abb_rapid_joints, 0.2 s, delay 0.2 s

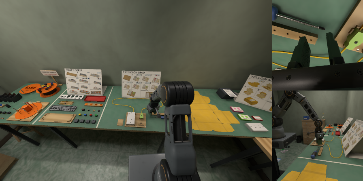R joints 1 35 109 0 36 -25, 495 -7 65, 0 0 -100, -40 92 0, 34. Torso joints 508. Base. Camera 24 162 745, 75 -4 -66, -6 -100 0
MoveAbsJ [1.0,35.4,109.1,0.3,35.6,-25.0], vmax, fine, tool0;
g_MoveTo 33.5;
Set_torso [508.4];
Set_base [0.0,0.0,0.0];

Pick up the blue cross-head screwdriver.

MoveAbsJ [16.6,35.9,109.3,-0.3,34.9,-81.5], vmax, fine, tool0;
g_MoveTo 46.0;
